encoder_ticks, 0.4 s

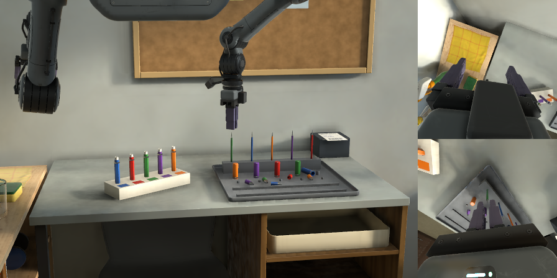R joints 80 38 -119 87 -54 -7 -101, 470 -260 168, 0 1 -100, 87 -50 0, 14. L joints -2 8 9 122 4 -96 -2, 466 368 326, 40 19 -90, 17 -98 -13, 94. Torso joints 696. Base. Camera -1459 81 579, 96 -13 -23, -14 -99 0
2953,2481,694,3040,1436,1974,899,14,2025,2140,2149,3438,2092,952,2023,94,696,0,0,2048

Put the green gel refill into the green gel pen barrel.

2949,2477,693,3035,1437,1972,899,14,2025,2140,2149,3438,2092,952,2023,94,696,0,0,2048
